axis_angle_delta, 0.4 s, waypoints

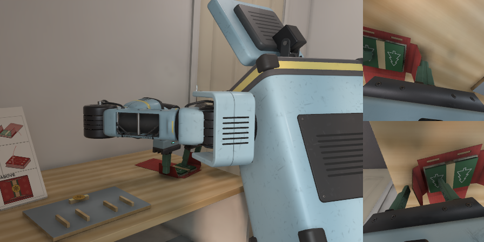R 561 114 27, 17 14 -98, -59 81 1, 72. L 454 251 34, 0 1 -100, -59 81 0, 0. Base. Camera -724 651 450, 92 -35 -18, -35 -94 4

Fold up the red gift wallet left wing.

right position: 0.1 -0.1 -0.8; rotation: -0.94 -0.33 -0.04 1.2; gripper: 7.2
left position: 1.1 -1.3 -0.4; rotation: -0.80 -0.60 0.01 3.4; gripper: 0.0
base: 0.0 0.0 0.0
